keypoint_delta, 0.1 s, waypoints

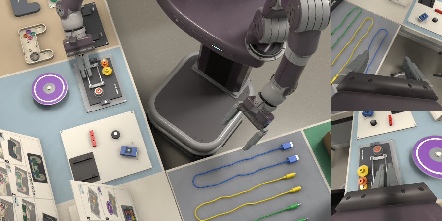R -207 1489 780, 23 69 -69, -95 0 -32, 9. L 275 1415 539, -51 74 -43, -59 7 81, 94. Base. Camera 1521, 4 92 40, 100 -4 0

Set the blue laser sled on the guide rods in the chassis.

R500498500505500501497500499 L501500500500500500500500500 B501500500
